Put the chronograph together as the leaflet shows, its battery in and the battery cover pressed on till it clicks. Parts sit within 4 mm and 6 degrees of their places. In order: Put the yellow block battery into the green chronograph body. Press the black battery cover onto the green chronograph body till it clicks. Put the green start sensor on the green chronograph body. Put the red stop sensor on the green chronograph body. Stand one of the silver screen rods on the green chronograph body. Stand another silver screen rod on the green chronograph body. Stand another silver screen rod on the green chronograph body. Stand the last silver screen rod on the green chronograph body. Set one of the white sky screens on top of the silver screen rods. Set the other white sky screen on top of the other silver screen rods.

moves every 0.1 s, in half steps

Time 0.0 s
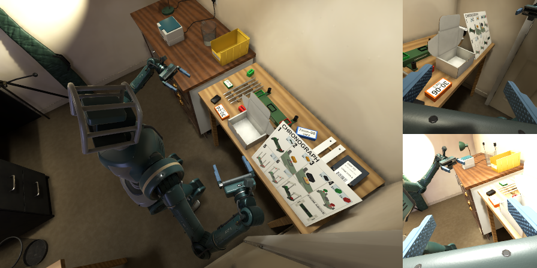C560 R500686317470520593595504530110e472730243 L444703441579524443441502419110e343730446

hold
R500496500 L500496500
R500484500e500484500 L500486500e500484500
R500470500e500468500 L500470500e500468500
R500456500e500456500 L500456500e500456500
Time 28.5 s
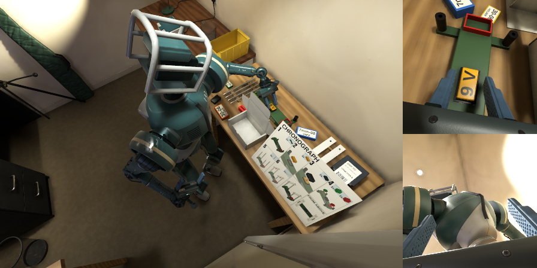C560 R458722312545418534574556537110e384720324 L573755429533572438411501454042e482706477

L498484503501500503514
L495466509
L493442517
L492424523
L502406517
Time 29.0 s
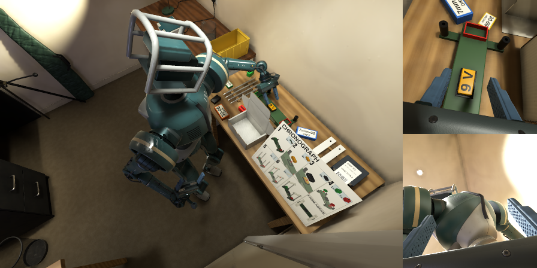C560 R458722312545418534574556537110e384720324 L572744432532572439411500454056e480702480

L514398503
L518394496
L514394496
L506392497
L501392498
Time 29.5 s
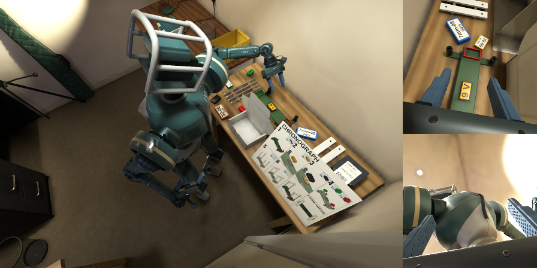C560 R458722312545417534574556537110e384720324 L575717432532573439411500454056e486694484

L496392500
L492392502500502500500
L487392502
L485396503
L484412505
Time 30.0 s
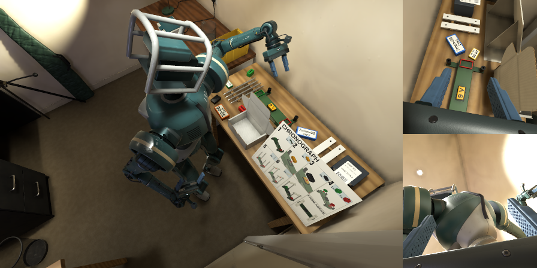C560 R458722312545418534574556537110e384720324 L572688433532573439411500454056e494688487

L486432504
L492462502
hold
hold
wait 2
B499500501
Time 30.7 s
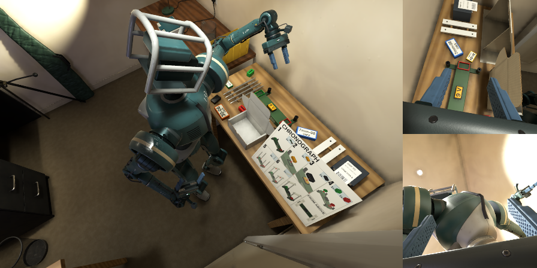C560 R458722312545418534574556537110e384720324 L571679433532573439411500454056e498686487

B497500506
L500500500 B493499516
B487499528
B481498539
B476497549
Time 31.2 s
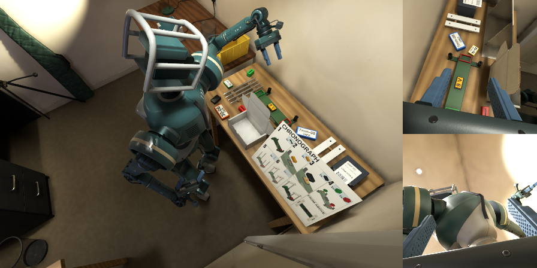C560 R458722315542418537571556542110e383720321 L561679444536573441415500448056e485686492

B471496559
B468496567
B465496573
B463495578
B462494580
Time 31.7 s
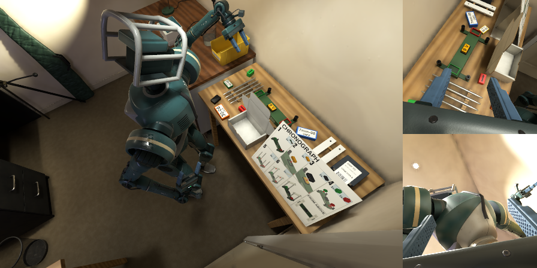C560 R455722325532418547559556559110e381720312 L524679475549573452430500429056e437686503

B462494581
B461494581
B462495578
B465495573
B468496567
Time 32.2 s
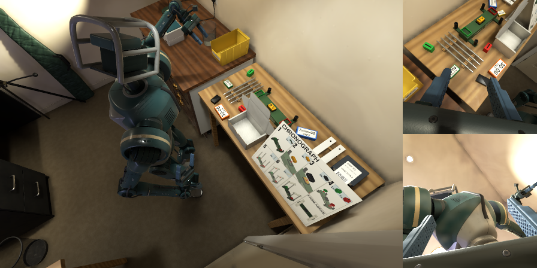C560 R449722333519417553542556572110e382720301 L476679496560572466451500413056e381686500

B472496561
B476497552
B481498541
B485499530
B491499518
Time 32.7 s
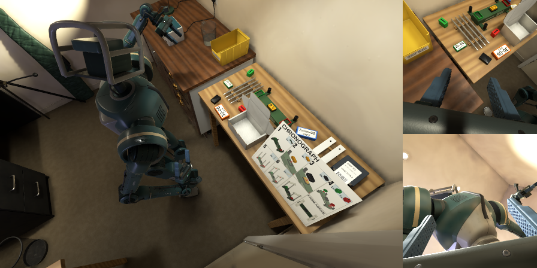C560 R444722339508417556526556579110e384720295 L438679504566572479469500405056e348686490

B496500507
hold
hold
hold
hold
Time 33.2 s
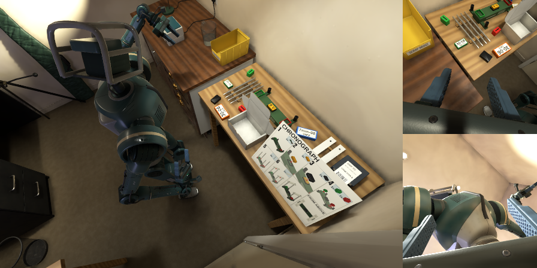C560 R443722339507418556525556579110e384720294 L435679504566573480471500404056e346686490

L529500499500498494500
L562500498498498486500
L590502497496498476500
L606504494494498471500
L615504488493498467500
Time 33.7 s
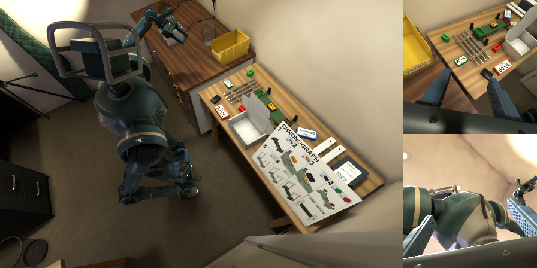C560 R443722339507418556525556579110e384720294 L452680503576562479472502404056e350685493

L613506482493500465500e526488520
L605510476490500461500e521492515
L595512475488498462500
L581514476486496462500
L571518479484492465500
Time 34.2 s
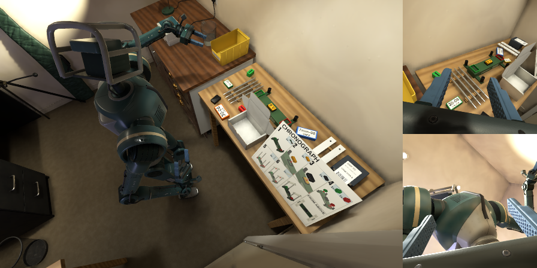C560 R443722339507418556525556579110e383720294 L478683497591533475473502404056e356683497

L562524485481488466500
L555526489481484468500
L546532494480478472500
L541538497480474479500
L535546499481472482500
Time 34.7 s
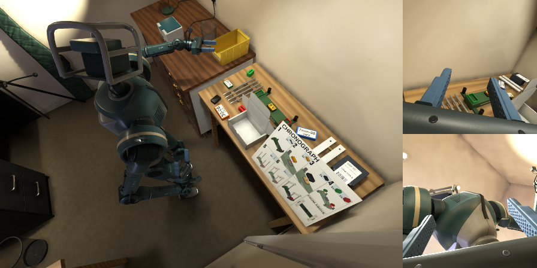C560 R443722339507418556525556579110e383720294 L492690494599504488488490401056e363692496

L529550500480470487500e528480519
L521558503481468493500e534468526
L516566504482466501500e536488517
L510576499483466507500
L506582490483466513500
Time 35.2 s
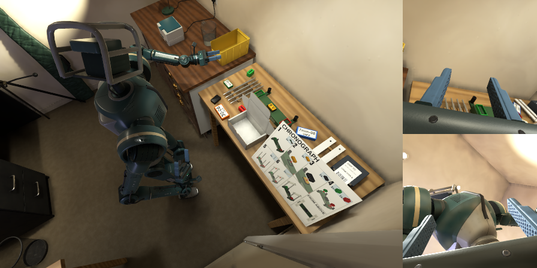C560 R443722339507418556525556579110e384720294 L497706495599500516516474405056e371691499

L501582479484468517500
L497582472485470521500
L491582465486474524500
L487580458486476526500
L482576449487480530500
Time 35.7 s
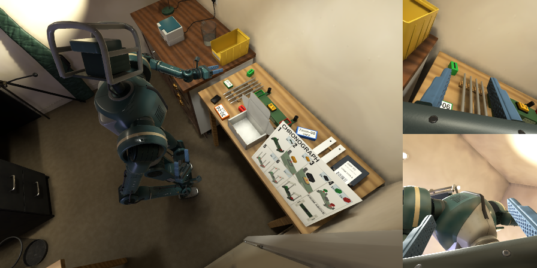C560 R443722339507418556525556579110e383720294 L496727487589521540545469416056e378704493

L478572442488482532500
L473564439490484534500
L468558434491486536500
L462550429493488537500
L458544426493490537500
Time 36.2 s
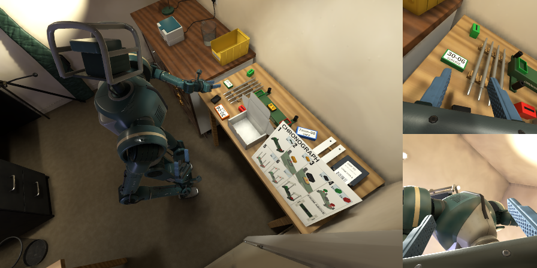C560 R443722339507418556525556579110e383720294 L488744470572550549565479426056e386716484

L453534426496494538500
L447526427498496538500
L452516438500496531500
L462508452500496525500
L478504473500498515500
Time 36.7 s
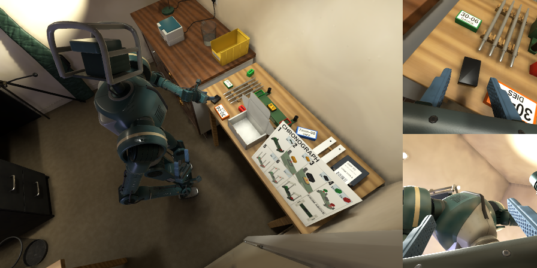C560 R443722339507418556525556579110e383720294 L476749453551569551571498430056e392724474

hold
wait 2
L500500500
L502502501
L518514514500502500500
L534530526500504500500
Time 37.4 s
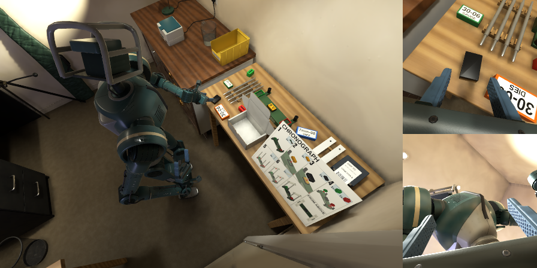C560 R443722339507418556525556579110e383720294 L477751453550571550571500430056e393724473

L547546537500506500500
L550556538
L536554528500504500500
L518548512
L505534503
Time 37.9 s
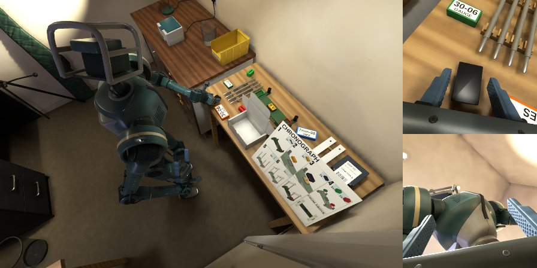C560 R443722339507418556525556579110e383720294 L486764460551571549568500427056e395723474

L500522500
L500512500
hold
hold
hold
L500500500500500500460
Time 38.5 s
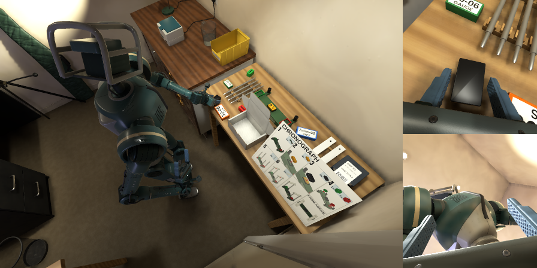C560 R443722339507418556525556579110e383720294 L486767460552571548568500427056e395723474

L500500500500500500460
L500500500500500500460
L500500500500500500460
L500500500500500500490
L500500500500500500490
L500500500500500500490
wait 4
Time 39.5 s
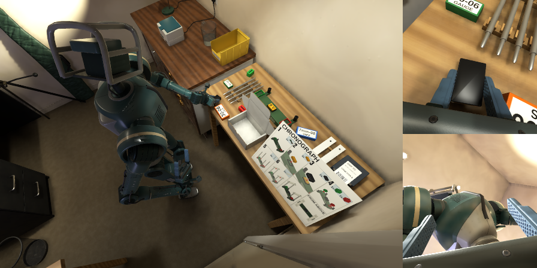C560 R443722339507418556525556579110e383720294 L486767460552571548568500427040e395723474

L500484500
L500464500
L511446503502504493500
L523440508507510486500
L538448517510514477500
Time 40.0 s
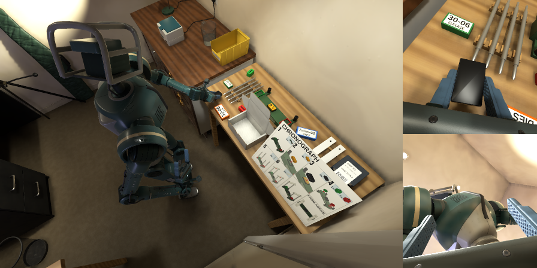C560 R443722339507418556525556579110e383720294 L490756461558566548565498424040e396721477

L545462521511518472500
L549470520511520472500
L547470521513522472500
L542472518514524474500
L537474515512528476500
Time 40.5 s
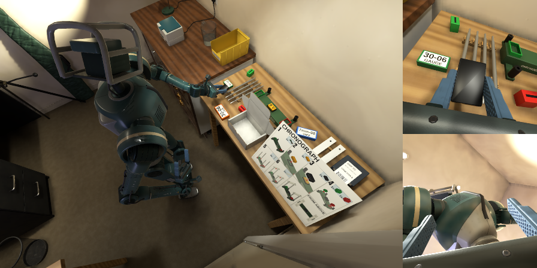C560 R443722339507418556525556579110e383720294 L502748467581543540547493412040e394717483

L533476514513528478500
L528476513513530480500
L524480512512532484500
L518484512511532489500
L510490514512534493500
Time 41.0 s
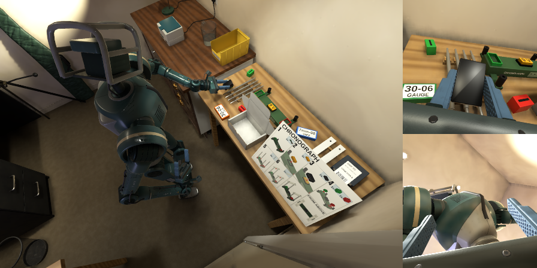C560 R443722339507418556525556579110e383720294 L508743470594528519520498402040e390710489

L504494515513536494500
L499500519510536499500
L491506521510536506500
L484506527509534510500
L480508532508534514500
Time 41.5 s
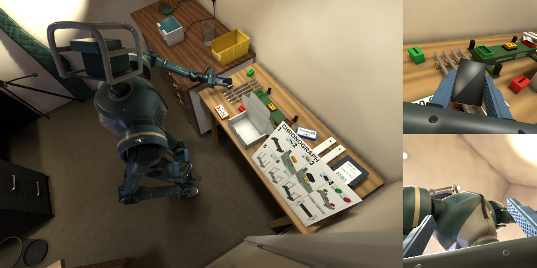C560 R443722339507418556525556579110e383720294 L506744476595531491488507401040e386701496

L475506540507532519500
L474504542506530521500
L475496540502528524500
L476492535501528527500
L484484525501526527500
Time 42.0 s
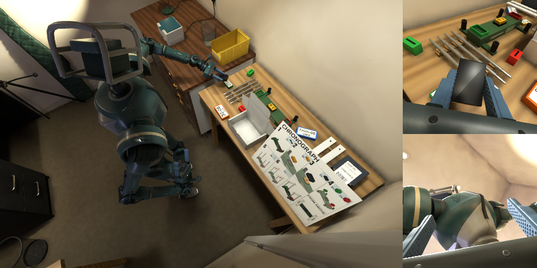C560 R443722339507418556525556579110e383720294 L499743486581550468461505408040e388684505

L492478510503528526500
L505472488504530524500
L516468469506532521500
L526466450507532519500
L532466442510532514500
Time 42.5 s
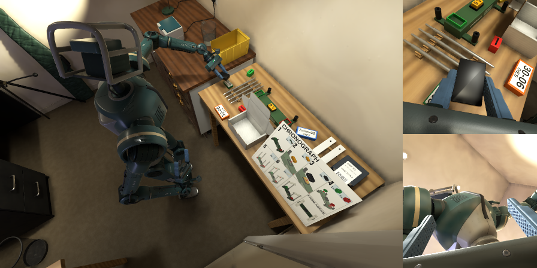C560 R443722339507418556525556579110e383720294 L503736480558566452437499422040e398676506

L530470442511528510500e556486493
L525476454508522506500
L514486474505512503500
L504496491
hold
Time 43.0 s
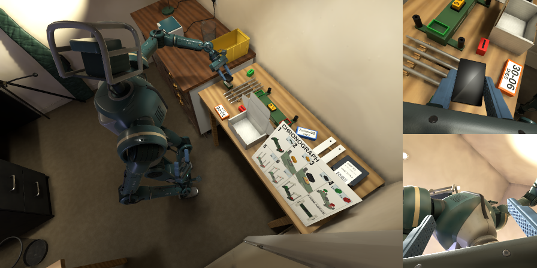C560 R443722339507418556525556579110e384720294 L507731472549571449428500431040e407674505

hold
B501500499
B509499491
B523498476
B539497459
B551495446
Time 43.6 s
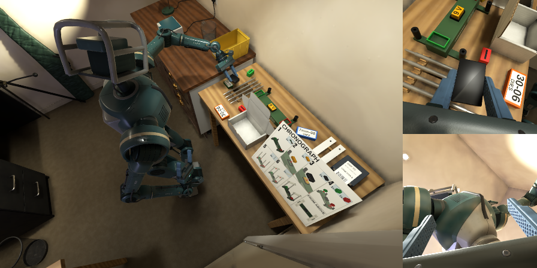C560 R449722338510417556530556577110e387720297 L521731466546570446424501435040e423674506

B557494440
B556494441
B549495448
B538497460
B522499477
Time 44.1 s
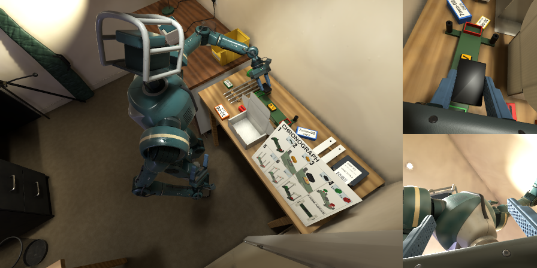C560 R468722332521418552545556570110e399720304 L564732444534571438412500452040e476674501

hold
hold
hold
hold
hold
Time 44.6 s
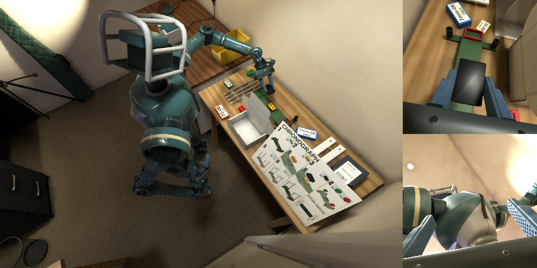C560 R469722331522418552546556569110e400720304 L566731442534570438412500453040e478674501

hold
hold
L502546499
L502586499
L499572498
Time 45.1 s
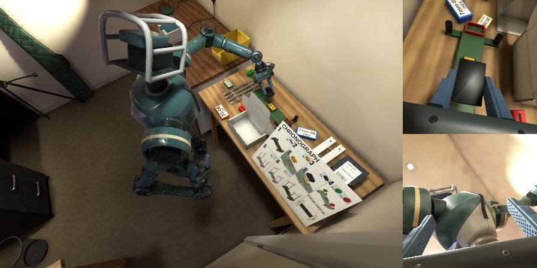C560 R469722331522418552546556569110e400720304 L566740442533570437412500453040e480678499

L500524500
hold
hold
L515512477501502506500
L528526453503502512500
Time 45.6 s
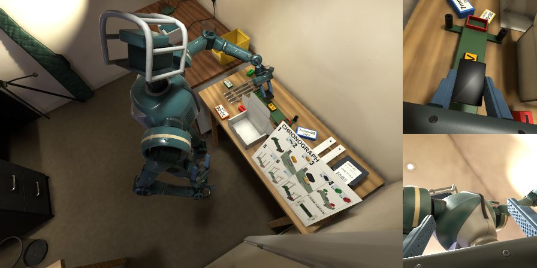C560 R469722332522418552546556569110e400720304 L567744441533571437412499453040e482680497

L536532439505502516500
L533532446505500516500
L520532463503500510500
L510530482500500504500
L504520495
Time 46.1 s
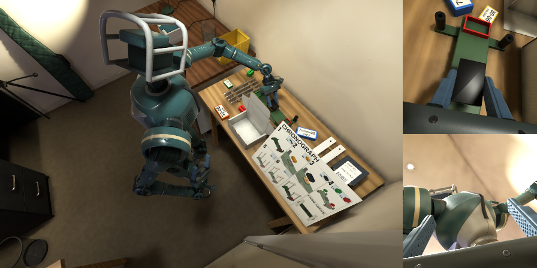C560 R469722331522418552546556569110e400720304 L574753429524576439412491454040e494685486

hold
hold
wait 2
L498500501
L499500503502500499500
L499506503
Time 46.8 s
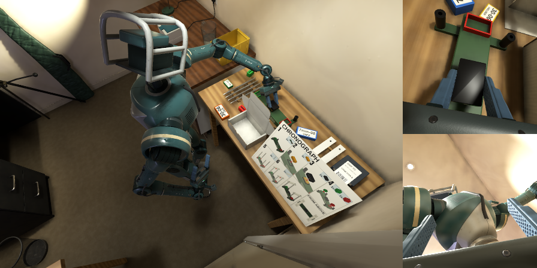C560 R469722331522418552546556569110e400720304 L574754429524576439412491454040e494685485

L498510501
L494508501
L492502502
L493502504499500494500
L497504502498500489500
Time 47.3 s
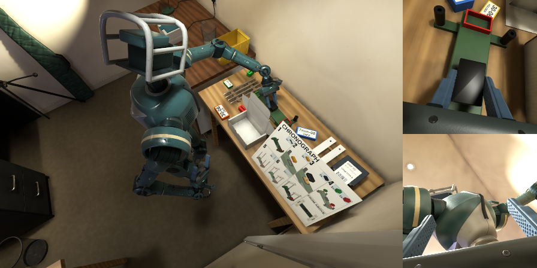C560 R469722331522418552546556569110e400720304 L572755430526575439412493454040e492686486

L497504502499500487500
L498506501502500487500
L499508498502500492500
L502508499501500497500
L502510499
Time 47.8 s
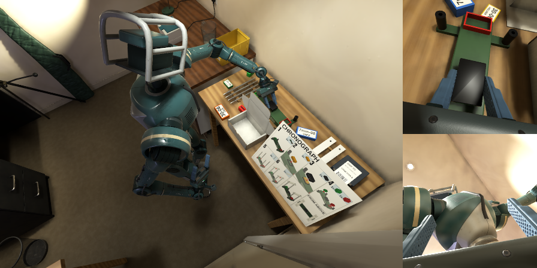C560 R469722331522417552546556569110e400720304 L572756430532572439411501454040e490687488

hold
hold
L502514499
L502520499
L502524499
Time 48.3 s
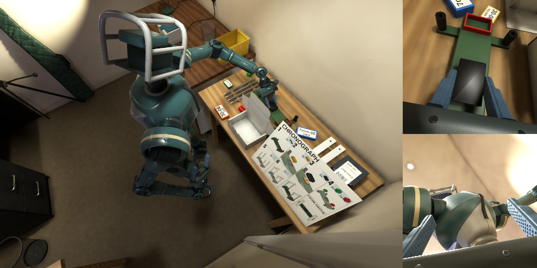C560 R469722331522417552546556569110e400720304 L572756430532571437411500454040e490688488

L500528500
hold
hold
hold
L500518500505500501500
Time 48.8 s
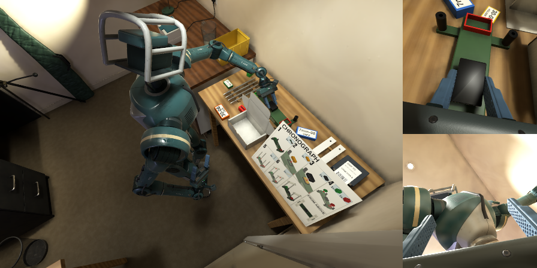C560 R469722331522417552546556569110e400720304 L572756430533570437411500454040e489689488

L500508500504500502500
L500500500503500501500
L500492500500500500500
hold
L500494500
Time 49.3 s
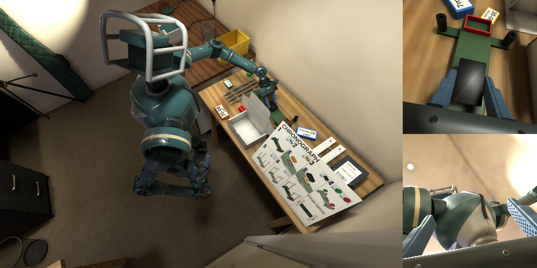C560 R469722331522418552546556569110e400720304 L572755430533570437411501454040e489688488

hold
hold
L505498497504502514500
L509496495506502526500
L510496497505500520500
hold
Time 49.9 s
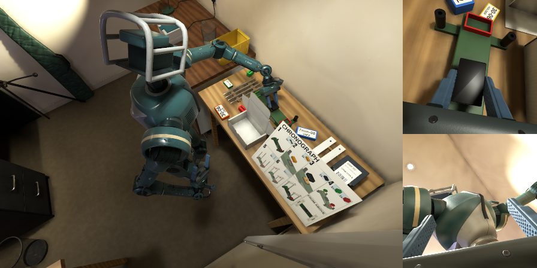C560 R469722331522418552546556569110e400720304 L574754429524576439412491454040e494686485

hold
hold
L502506499
L499510498
L492508502
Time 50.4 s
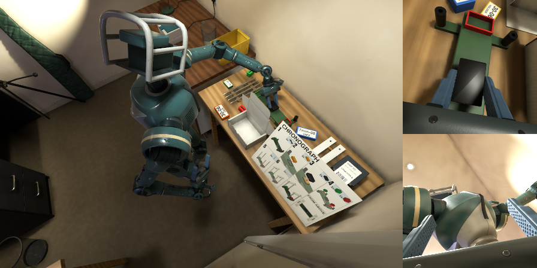C560 R469722331522418552546556569110e400720304 L574755429524576439412491454040e494687484

L487504505502500499500
L489504504501500495500
L492504502500500488500
L492506502499500487500
L492506502500500488500
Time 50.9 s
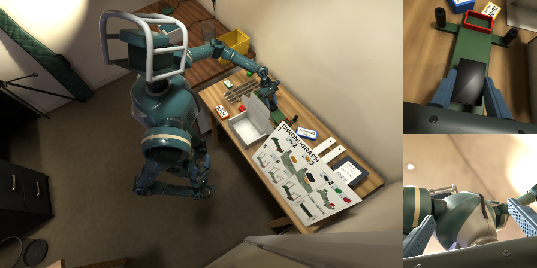C560 R469722331522418552546556569110e400720304 L572756430530573439411498454040e491687487

L496508500
L498510501500500500500
hold
hold
L498504501
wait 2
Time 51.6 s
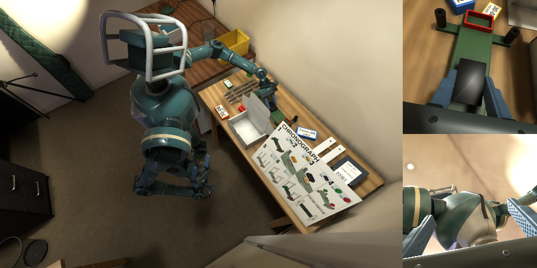C560 R469722331522418552546556569110e400720304 L572757430532572439411501454040e490688488

L500510500
L502516499
L502520499
L500526500
L500534500
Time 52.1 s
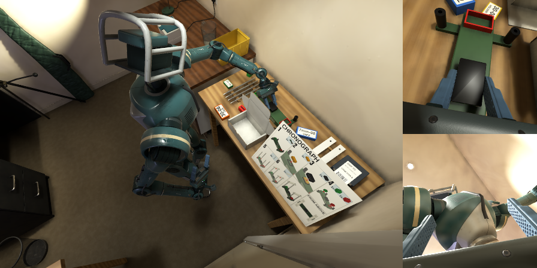C560 R469722331522417552546556569110e400720304 L572758430532572439411500454040e490689487

L500538500
hold
hold
L500526500e502502496
L500516500e504494500
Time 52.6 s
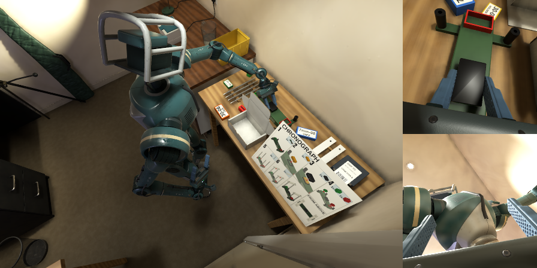C560 R469722331522417552546556569110e400720304 L572758430532572438411501454040e490689487

L500506500
L500498500
L500496500
hold
hold
L500496500503500501517
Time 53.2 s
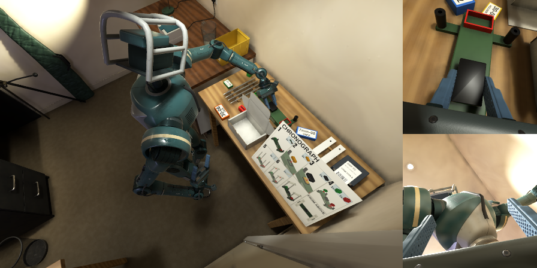C560 R469722332522418552546556569110e400720304 L572758430532572438411501454040e490688487

hold
hold
hold
hold
hold
